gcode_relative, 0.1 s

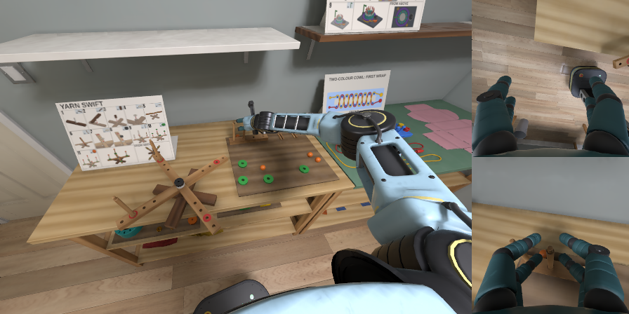R 749 -289 126, 83 5 -55, 6 -100 0, 26, tips 19 -21 131, 19 21 131, -19 21 131, -19 -21 131. L 431 517 282, 0 0 -100, 0 -100 0, 112, tips 19 66 131, 19 -66 131, -19 -66 131, -19 66 131. Base. Head -19 46. Camera 130 -25 588, 65 -23 -73, -33 -94 0

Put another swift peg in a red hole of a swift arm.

G4 P0
